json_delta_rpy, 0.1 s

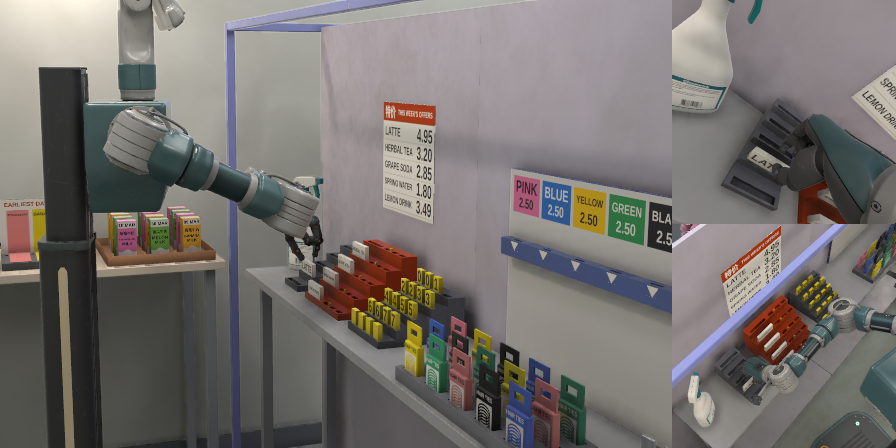R 421 293 81, 20 4 -98, 96 22 20, 9, tips 15 30 124, 16 64 125, 6 44 74, -9 40 66, -22 39 59. Base. Camera 218 -1996 519, 12 98 -16, 99 -12 0

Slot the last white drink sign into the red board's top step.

{"arm": {"position": {"x": -0.2, "y": 0.0, "z": -6.4}, "grip": 0.03}}
